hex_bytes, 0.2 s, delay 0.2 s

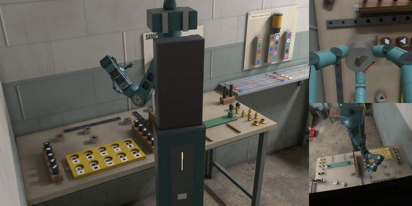R -199 738 1825, 31 93 17, -8 21 -98, 43, tips 0 -30 152, 25 15 152, -26 15 152. Base. Camera 990, -1 42 91, 100 3 0

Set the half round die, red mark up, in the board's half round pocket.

688A688B27DB76C67ECF480080080080080080080080080C800800800
